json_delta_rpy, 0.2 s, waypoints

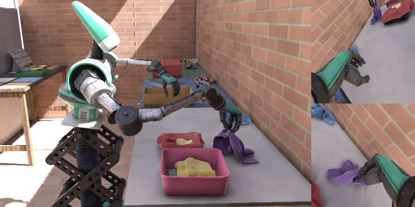R 664 -300 139, 12 4 -99, 92 38 12, 0, tips 15 35 125, 22 48 125, 2 49 126, -13 47 121, -27 48 109. L 440 326 140, 10 -10 -99, -73 67 -14, 40, tips 15 -19 124, 21 -75 125, 4 -74 125, -13 -74 122, -28 -77 109. Base. Camera 348 -1544 600, 0 96 -27, 100 0 -2

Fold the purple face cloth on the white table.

{"right": {"position": {"x": 3.4, "y": 0.7, "z": 13.1}, "rotation": {"roll": 0.1, "pitch": -0.3, "yaw": 0.0}, "thumb": {"thumb_x": 4.9, "thumb_y": 39.3, "thumb_z": -20.0}, "index": {"index_x": -4.1, "index_y": -21.4, "index_z": -11.2}, "middle": {"middle_x": 3.8, "middle_y": -11.3, "middle_z": -6.3}, "ring": {"ring_x": 0.1, "ring_y": 0.7, "ring_z": 0.4}, "little": {"little_x": 0.0, "little_y": 0.7, "little_z": 0.0}}, "left": {"position": {"x": 0.7, "y": 0.1, "z": 2.6}, "rotation": {"roll": -0.6, "pitch": 0.6, "yaw": 0.7}, "thumb": {"thumb_x": 0.2, "thumb_y": 0.3, "thumb_z": 0.0}, "middle": {"middle_x": 0.0, "middle_y": 0.4, "middle_z": 0.0}, "ring": {"ring_x": 0.0, "ring_y": -0.1, "ring_z": 0.0}, "little": {"little_x": 0.0, "little_y": -0.2, "little_z": 0.0}}, "base": {"forward": 0.0, "left": 0.1, "turn_left": 0.0}}
